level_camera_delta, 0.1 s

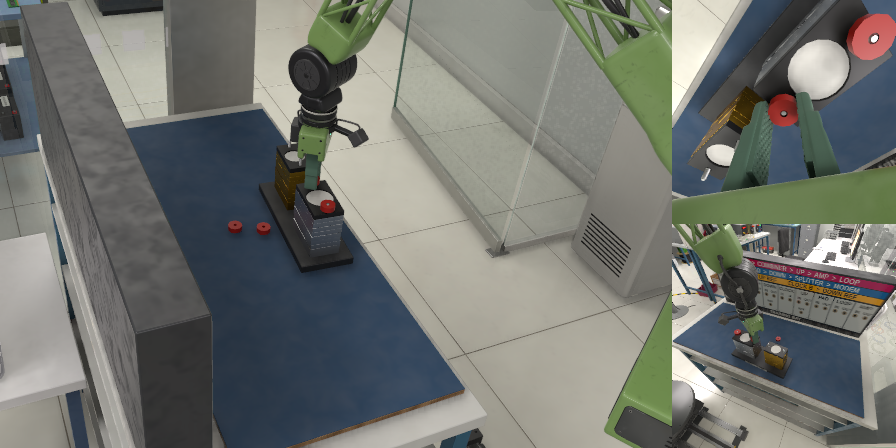R 34 841 1191, 0 100 0, -15 0 -99, 24. Base. Camera 973, 6 62 79, 100 -9 0

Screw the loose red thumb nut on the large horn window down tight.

R500500500500530500515 B500500500
